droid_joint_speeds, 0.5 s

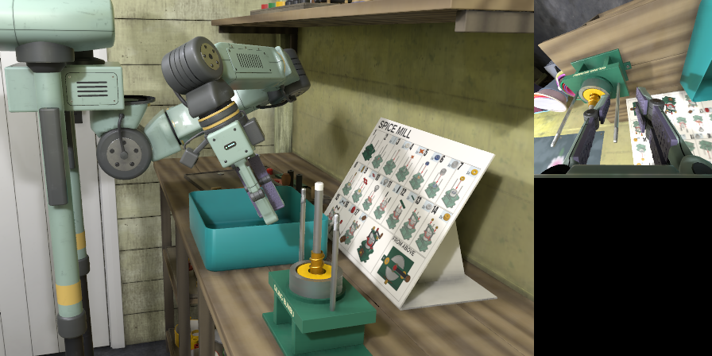R joints 4 113 68 125 -95 -106 -114, 428 -367 186, 44 -13 -89, 28 96 0, 41. Torso joints 597. Base. Camera 193 -1147 448, 28 93 -25, 96 -28 1

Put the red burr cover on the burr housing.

[-0.90, -0.20, -0.46, 0.43, -0.29, 0.14, 0.69, 0.65, 0.000, 0.000, 0.000, 0.000]
